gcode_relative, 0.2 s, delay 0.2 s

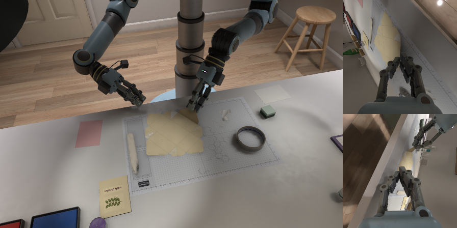R 505 96 33, -8 89 -44, -4 44 90, 0. L 441 257 33, 69 -10 -72, -71 11 -70, 0. Camera 918 511 580, -56 -39 -73, -54 84 -4

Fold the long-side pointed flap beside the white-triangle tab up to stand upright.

T1 G91 G1 X0.7 Y7.2 Z-2.5 A0.2 B-0.1 C0.0 S0.2
T2 G91 G1 X-8.6 Y-11.7 Z-0.3 A-0.1 B-0.9 C-0.1 S0.0
